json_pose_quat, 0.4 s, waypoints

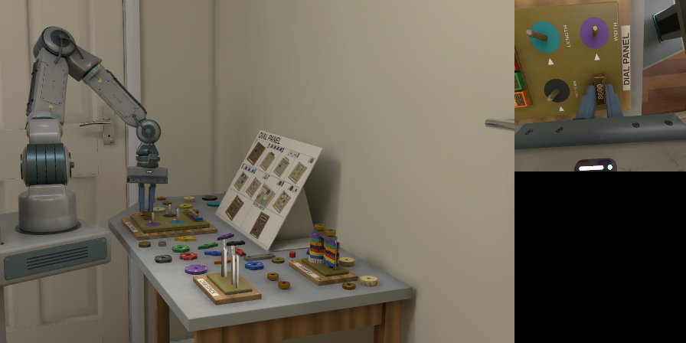R 371 14 53, -13 -11 -99, -93 35 8, 15. Base. Camera -708 -1624 513, 67 72 -18, 74 -68 1
{"arm": {"position": [0.371, 0.014, 0.053], "rotation": [0.083, 0.572, -0.816, 0.007], "gripper": 0.015}, "base": [0.000, 0.000, 0.000]}

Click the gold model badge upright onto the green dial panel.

{"arm": {"position": [0.372, 0.015, 0.046], "rotation": [0.102, 0.572, -0.814, -0.006], "gripper": 0.000}}
